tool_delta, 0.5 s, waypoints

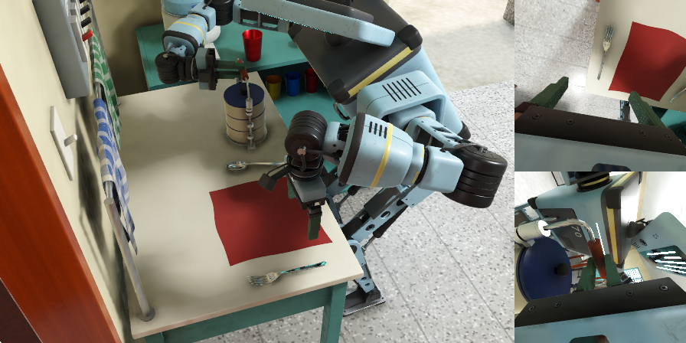R -71 789 1241, 99 1 -10, 1 -100 1, 17. L 69 801 712, 0 100 0, -28 0 96, 110. Base. Camera 1145, -2 69 72, 100 3 0

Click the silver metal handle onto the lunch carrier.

R500494500500500500483 L500500500
